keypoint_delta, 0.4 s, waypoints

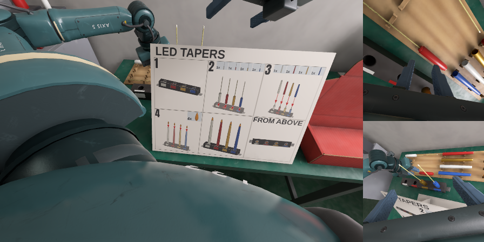R 114 110 371, -40 65 65, 92 25 31, 110. L -77 348 525, 17 97 20, 91 -23 35, 34. Base. Head 46 52. Camera 431, 0 78 62, 100 0 0

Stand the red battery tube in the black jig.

L507503523491509483516501443
